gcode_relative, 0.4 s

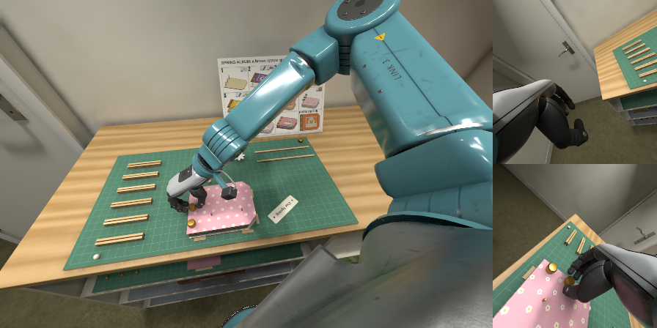R 434 -74 59, 0 1 -100, 52 85 1, 21, tips 15 29 124, 24 65 125, 7 64 125. L 362 417 307, 0 0 -100, -100 0 0, 13, tips 17 -27 107, 17 -67 108, 6 -44 74. Base. Head -37 47. Camera 161 -48 470, 54 -41 -73, -60 -80 0

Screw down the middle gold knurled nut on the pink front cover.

T1 G91 G1 X-0.4 Y-0.5 Z0.0 A-0.3 B0.1 C9.5 S21.0
